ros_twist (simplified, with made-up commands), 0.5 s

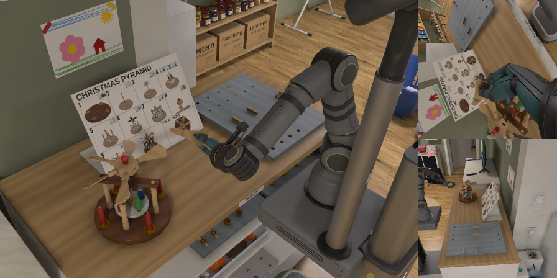R 327 282 276, 100 3 9, 10 -43 -90, 0, tips 13 33 104, 20 43 105, 5 44 105. Base. Camera -309 863 971, 56 -54 -63, -69 -72 1

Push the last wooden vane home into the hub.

twist: {linear: {x: 0.000, y: 0.002, z: -0.001}, angular: {x: 0.00, y: 0.00, z: 0.00}}
gripper: {position: 0.000}
thumb: {thumb_x: 0.000, thumb_y: 0.000, thumb_z: 0.000}
index: {index_x: 0.000, index_y: 0.000, index_z: 0.000}
middle: {middle_x: 0.000, middle_y: 0.000, middle_z: 0.000}
cmd_vel: {linear: {x: 0.000, y: 0.216}, angular: {z: 0.000}}
